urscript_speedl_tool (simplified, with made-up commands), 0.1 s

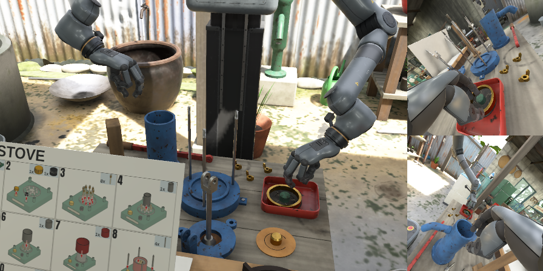R -200 431 958, 23 97 -9, 90 -25 -36, 23, tips 17 27 124, 25 67 124, 6 66 124, -13 40 66. L 257 622 809, -16 98 -7, 92 18 34, 31, tips 16 -23 124, 26 -71 125, 6 -70 125, -13 -40 66. Base. Camera 685, 0 51 86, 100 0 0

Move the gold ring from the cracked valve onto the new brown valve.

right: speedl(in_tool([0.000, 0.000, 0.000, 0.00, 0.00, 0.00]), a=5)
right: rq_move(194)
right: set_thumb([0.000, 0.000, 0.000])
right: set_index([0.000, 0.000, 0.000])
right: set_middle([0.000, 0.000, 0.000])
right: set_ring([0.000, 0.000, 0.000])
left: speedl(in_tool([-0.001, 0.027, 0.020, 0.05, 0.01, -0.03]), a=5)
left: rq_move(172)
left: set_thumb([0.000, 0.000, 0.000])
left: set_index([0.000, 0.000, 0.000])
left: set_middle([0.000, 0.000, 0.000])
left: set_ring([0.000, 0.000, 0.000])
set_base([0.000, 0.000, 0.00])
